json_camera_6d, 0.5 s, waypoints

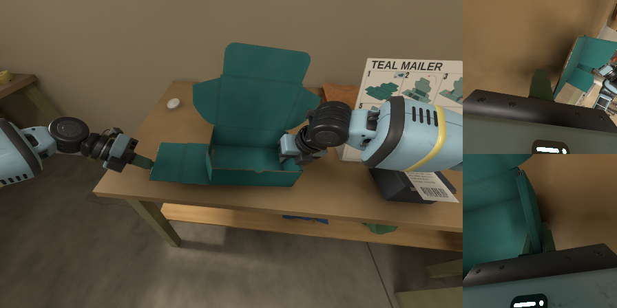R 171 18 538, -14 37 92, 99 6 13, 9. L -231 39 518, 77 40 50, 64 -53 -56, 0. Base. Head 0 48. Camera 437, 0 -67 -74
{"right": {"position": [0.171, 0.018, 0.538], "rotation": [0.004, -0.925, 0.379, 0.990, 0.058, 0.131], "gripper": 0.009}, "left": {"position": [-0.231, 0.039, 0.518], "rotation": [-0.041, -0.749, 0.662, 0.641, -0.527, -0.557], "gripper": 0.000}, "base": [0.000, 0.000, 0.000], "head": [0.001, 0.836]}

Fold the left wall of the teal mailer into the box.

{"right": {"position": [0.169, 0.019, 0.537], "rotation": [-0.021, -0.925, 0.380, 0.997, 0.008, 0.075], "gripper": 0.006}, "left": {"position": [-0.215, 0.029, 0.506], "rotation": [-0.042, -0.748, 0.662, 0.641, -0.528, -0.557], "gripper": 0.003}, "base": [0.000, 0.000, 0.000], "head": [0.001, 0.836]}
